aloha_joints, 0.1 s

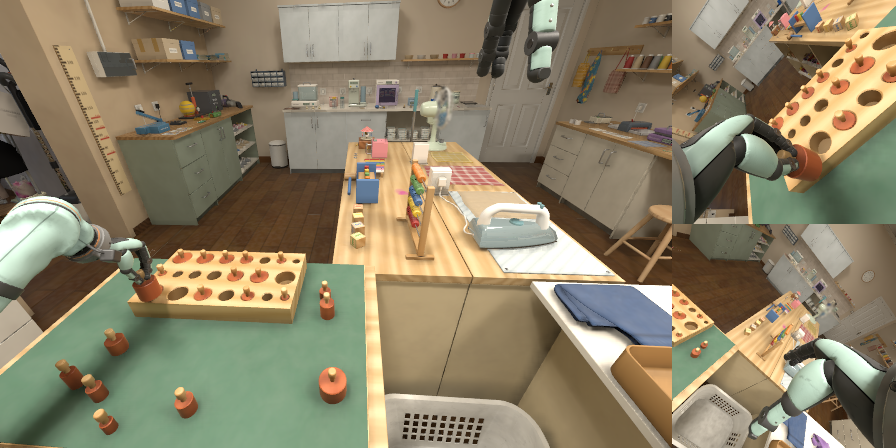R joints 156 58 -94 80 -106 112 -162, 464 -99 507, 0 -1 -100, 100 0 0, 81, tips 13 -10 103, 18 89 104, 3 90 105. L joints 38 70 -1 90 90 -96 46, 559 475 140, -1 0 -100, -99 -10 1, 2, tips 13 -32 104, 20 -45 105, 6 -48 106. Torso joints 206. Base. Head 7 20. Camera 179 13 511, 86 12 -50, 13 -99 -2
[0.660, 1.226, -0.025, 1.576, 1.577, -1.675, 0.796, 0.02, 0.013, -0.032, 0.104, 0.020, -0.045, 0.105, 0.006, -0.048, 0.106, 2.720, 1.004, -1.647, 1.404, -1.846, 1.951, -2.835, 1.00, 0.013, -0.010, 0.103, 0.018, 0.089, 0.104, 0.003, 0.090, 0.105, 0.206, 0.000, 0.000, 0.000, 0.129, 0.354]

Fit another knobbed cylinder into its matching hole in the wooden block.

[0.768, 1.160, -0.109, 1.521, 1.512, -1.669, 0.809, 0.00, 0.014, -0.037, 0.102, 0.019, -0.043, 0.104, 0.005, -0.046, 0.104, 2.722, 1.004, -1.646, 1.405, -1.845, 1.952, -2.835, 1.00, 0.013, -0.010, 0.103, 0.018, 0.089, 0.104, 0.003, 0.090, 0.105, 0.206, 0.000, 0.000, 0.000, 0.127, 0.355]
